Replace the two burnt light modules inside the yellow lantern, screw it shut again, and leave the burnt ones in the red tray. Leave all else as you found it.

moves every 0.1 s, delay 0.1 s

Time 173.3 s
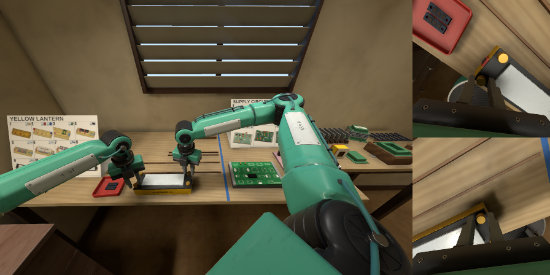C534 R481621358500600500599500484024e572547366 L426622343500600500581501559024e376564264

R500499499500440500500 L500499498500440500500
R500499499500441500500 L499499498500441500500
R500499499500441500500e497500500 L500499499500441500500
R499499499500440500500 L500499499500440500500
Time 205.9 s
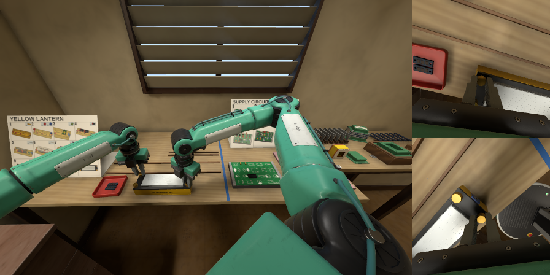C534 R481621344500600500575500434017e569549367 L426622357500600500600500502016e385563273

R500499499
L500499498500502500500
R500499498501496500500 L499499498500496500500
R500499499500475500500 L500499499500475500500
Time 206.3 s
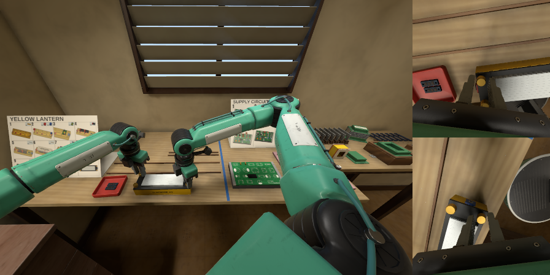C534 R481621344500600499552500414025e569550367 L426622357500600500596500471025e385563273

R500499499500452500500e498499500 L500498499500452500500
R500499499500442500500 L500499499500442499500
R499499498500441500500 L500499498501441499500
R500499499500441500500e498501500 L500499498500441500500
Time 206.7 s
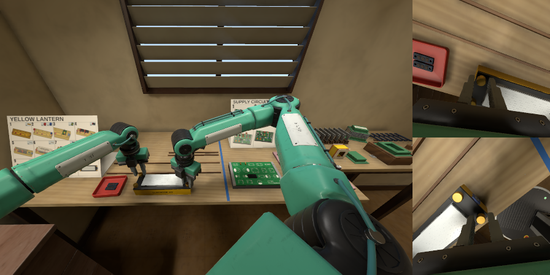C534 R481621344500600500591500458025e569550367 L426622357500600500596500529025e385563273

R500499499500440500500 L500499499500440500500
R500499499500440500500 L500499499500440500500
R500499499500441500500e498500500 L500499498500440499500
R500499499500441500500 L500499499500441499500
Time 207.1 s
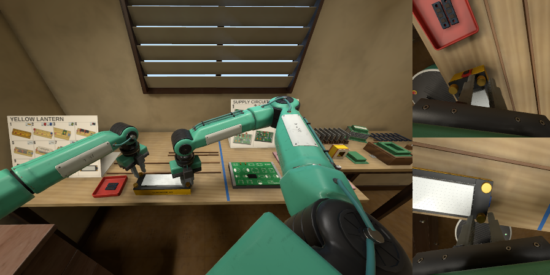C534 R481621344500600500590501544025e569551367 L426622357500600500537500593025e385563273

R500498499501441500500 L500499499500441500500
R500499499501441500500e497500500 L500499499500441500500
R500499499500440499500 L500499498500440500500
R499499498500440499500 L500499498500440500500
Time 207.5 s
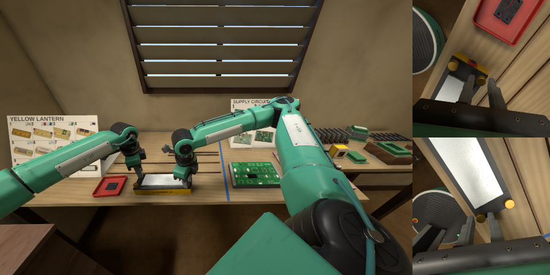C534 R481621344499600500522500598025e569550367 L426622357500600500451500587025e385563273

R500499498500440500500e498501500 L500499499500440500500
R500499499500440500500 L500499499500441500500
R500498499500440500500 L500498499501441500500
R500499499500441500500e498499500 L500499499501440500500
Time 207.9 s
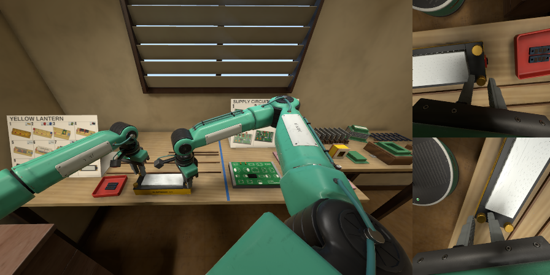C534 R481621344500600500437500578025e569550367 L426622357500600499401500516025e386564273

R500499499500441500500 L500499498500440500500
R500499499500441500500 L500499498500441499500
R500499499500440500500e500503501 L500499499500441499500
R500499499500440500500 L499499499500440500500
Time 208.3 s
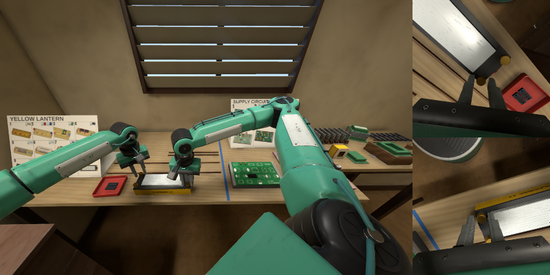C534 R481621344500600500400500500025e569551367 L426622357500600500426500433025e385564273

R500499498500441500500e497499500 L500499498500440500500
R500500498500441500500 L500499498500441499500
R499498499500440500500 L499498499500441499500
R500498499500440500500e498500500 L500498499500440500500
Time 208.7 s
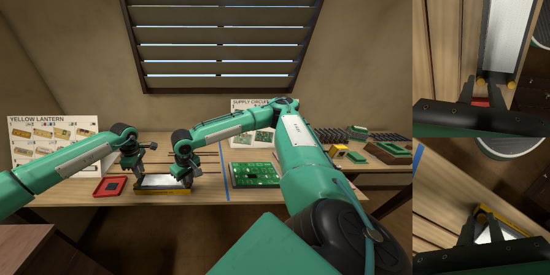C534 R481621344500600500438500422025e569551367 L426622357500600500506500400025e385564272

R500499499500445500500 L501499499499444500500
R500499499500465500500 L500499499500465500500
hold
hold
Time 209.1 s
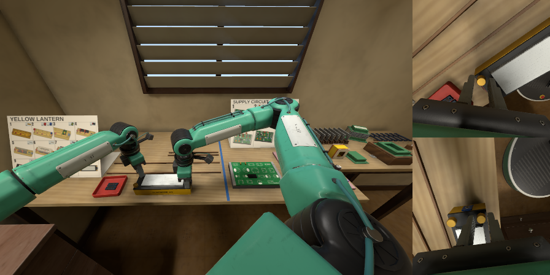C534 R481621344500600500508500400025e569551367 L426622357500600500572500431025e385565273

hold
R500499498500500500489 L500499498500500500489
hold
L500499499500500500496
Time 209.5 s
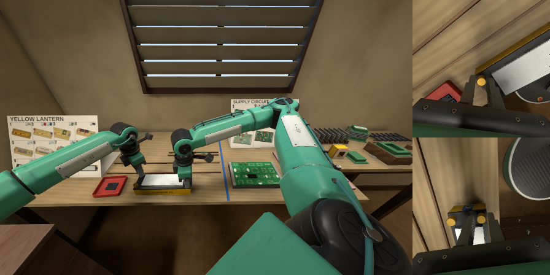C534 R481621344500600500509500400025e569551367 L426622357500600500573500432017e385565273

hold
R500499499500513500500 L500499499500513500500
R500499499500537501496e498499499 L500499499500537500500
R500499499501554501500 L500499499500554500500
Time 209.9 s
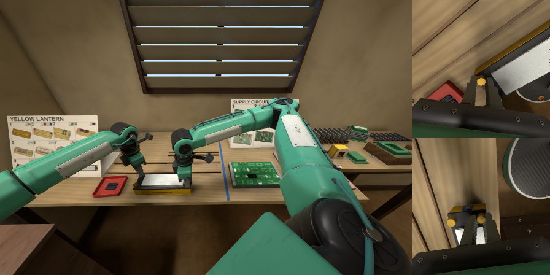C534 R481621344500600500502500400017e569552367 L426622357500600500568500427016e385565273

R500499499501559500500 L500499499500559500500
R500499499500560500500e496499500 L500499499500559500500
R500499499500559500500 L500499498500559500500
R500499500500559500500 L500499498501560500500
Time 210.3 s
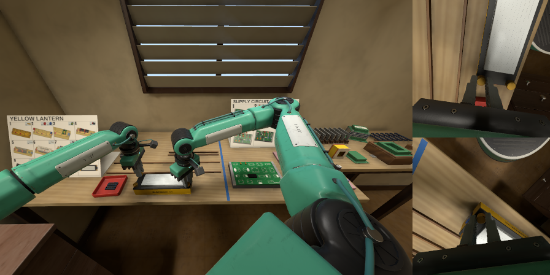C534 R481621344500600500426499433016e569551367 L426622357500600500490500400016e386564273

R500499499500560500500e497499500 L500499498501560500500
R500499499501560500500 L500499499500560500500
R500499499501559500500 L500499498500559501500
R500499499500560500500e497498500 L500499499501559501500
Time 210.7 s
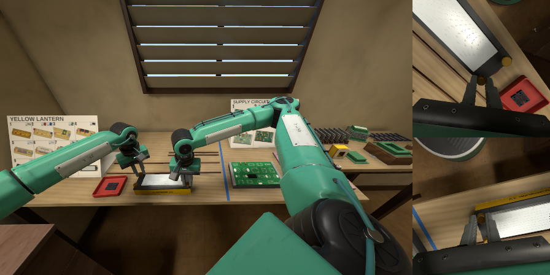C534 R481621344500600500401500516016e569551367 L426622357500600500416500446016e386564273

R501499499500560500500 L500499498500560500500
R501499499500559500500 L500499498500560500500
R501499499500560500500e498499500 L500499499500560500500
R501499499500560500500 L499499499500559500500
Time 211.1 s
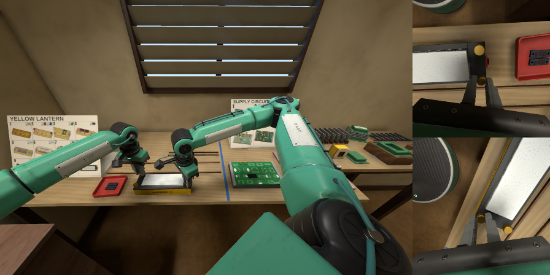C534 R481621344499600500450500587016e569550367 L426622357500600500405500532016e385563273

R501499499500559500500 L499499499501559500500
R501499498500559500500e498500500 L499499499501560500500
R501499498500560499500 L499499499500560501500
R501499498500560499500 L499499499500559501500
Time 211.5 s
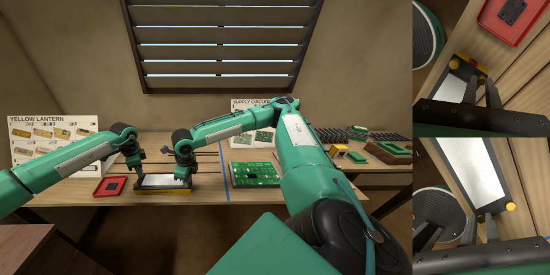C534 R481621344499600500537500593016e569550367 L426622357501600500466500594016e385564273

R501499498500559500500e498499500 L499499499501559501500
R500499499500559500500 L499499499501560500500
R500499499500560500500 L500499499500560500500
R500499499500560500500e498499500 L500499498500560500500
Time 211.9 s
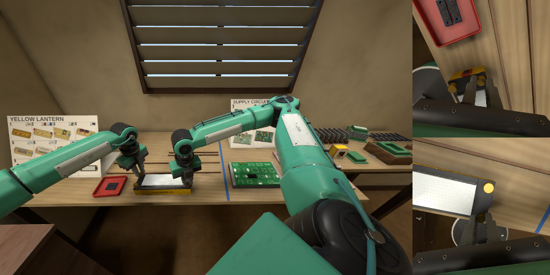C534 R481621344500600500596500529017e569550367 L426622357500600500552500586017e385563273

R500499499501560500500 L500499498500560501500
R500499498501560500500 L500499498500560501500
R500499498500560500500e498498500 L500499498500560501500
R500499499500547500510 L500499499500546500510
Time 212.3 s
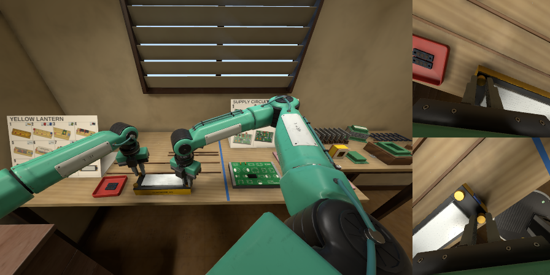C534 R481621344500600500583500444017e569550367 L426622357500600500599500513017e385563273

R500499499500523500508 L499499499500523500508
hold
hold
hold
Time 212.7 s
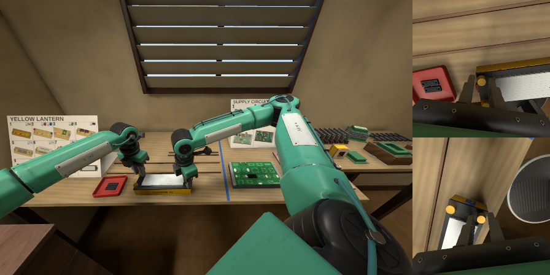C534 R481621344500600500552500414025e569549367 L426622357500600500596500471025e385563273

hold
R500493498500495500500 L500493498500494500500
R501487499500487500500 L499486498500487500500
R507479500501477500500 L494478495501477500500
R514473500501468500500 L487472491501469500500
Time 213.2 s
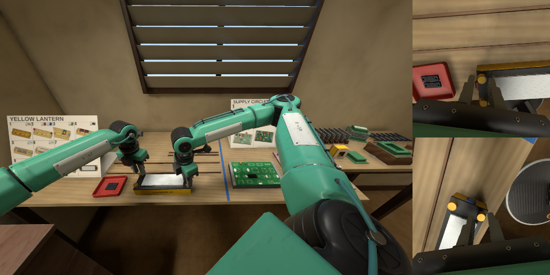C534 R481619344500600499559500420025e570548367 L425620357500600499598500480025e385562273

R525471501500463500500 L475471484500464499500
R535474503500462499500e539497487 L466473479500462499500
R538476504500463499500e541498484 L463475477500462500500
R537477503500465499500 L466477478500464500500
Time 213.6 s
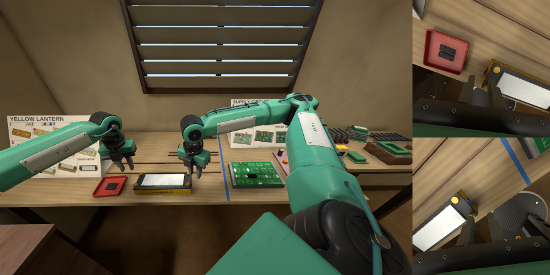C534 R492607345499600500592501460025e582546362 L415608351500600500595500531025e377556265

R528483502499473499500 L474483483500473500500
R518489501499482499500 L483489489499483500500
R508495501500491499500 L491494495499492500500
hold
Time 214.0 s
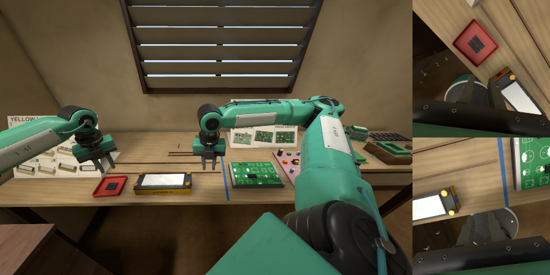C534 R504600347500600500600500500025e596548357 L404601345500600500574500567025e370552258

hold
hold
hold
hold
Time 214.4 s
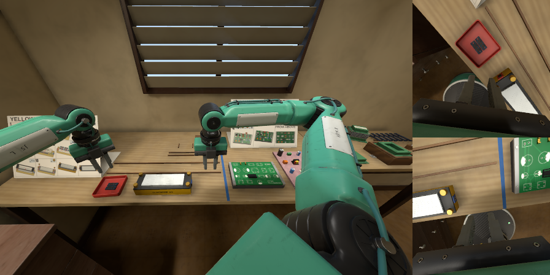C534 R505600347500600500600500502025e596548356 L403600344500600500573500568025e370552257

hold
hold
hold
hold
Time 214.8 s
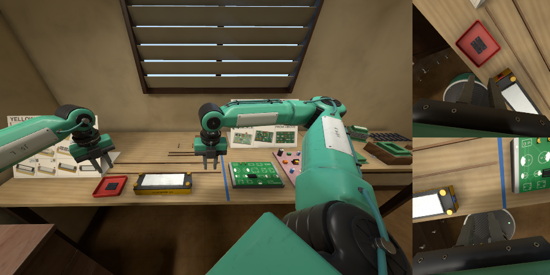C534 R505600347500600500600500502025e596548356 L403600344500600500573501568025e370552257

hold
hold
hold
hold
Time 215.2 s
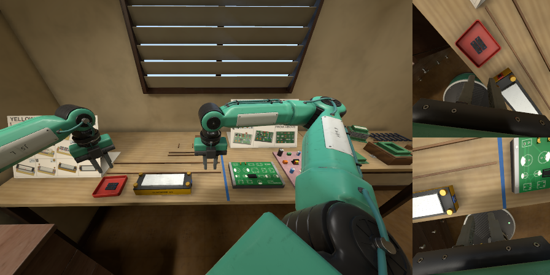C534 R505600347500600500600500502025e596548356 L403600344500600500573501568025e370552257

done
